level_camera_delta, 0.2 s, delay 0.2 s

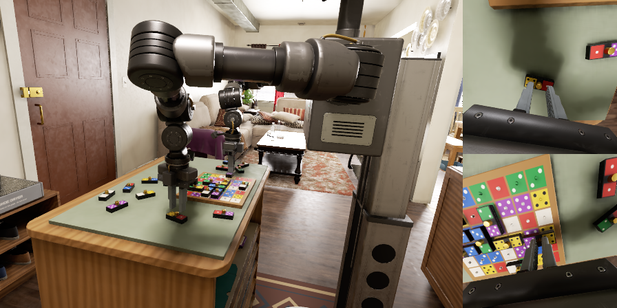R 16 342 1068, 1 100 0, 26 0 97, 9. L -141 356 735, 0 100 0, 87 0 -50, 25. Base. Camera 413, 1 25 97, 100 -5 0

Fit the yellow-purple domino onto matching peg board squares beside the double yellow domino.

R499517501500499501491 L500516501500500500500
